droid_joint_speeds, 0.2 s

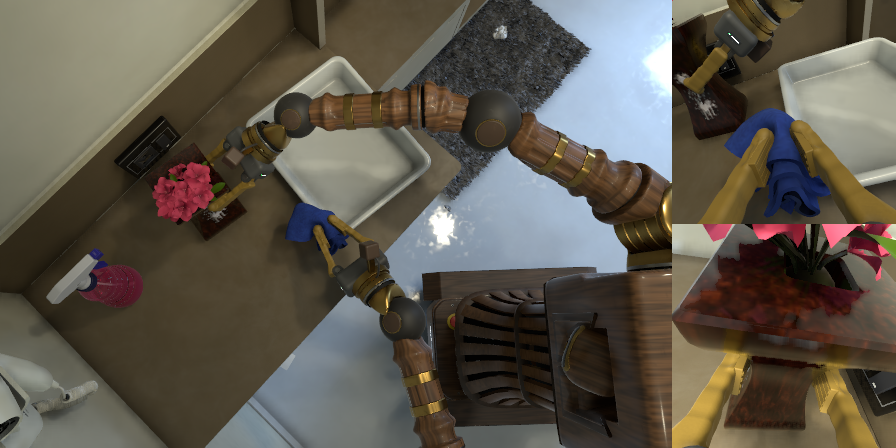R joints 110 30 37 40 11 -33 -68, 772 -335 113, 78 42 -46, 47 -88 -1, 55. L joints 95 -4 83 73 41 25 59, 566 -255 103, 54 -77 -34, -82 -57 0, 13. Torso joints 174. Camera 554 -104 1009, 0 -17 -98, -100 3 0

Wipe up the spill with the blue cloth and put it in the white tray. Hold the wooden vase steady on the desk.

[0.00, 0.00, 0.00, 0.01, 0.00, 0.00, 0.00, 0.53, -0.17, -0.49, 0.15, -0.30, -0.38, 0.05, 0.11, 0.92, 0.000]
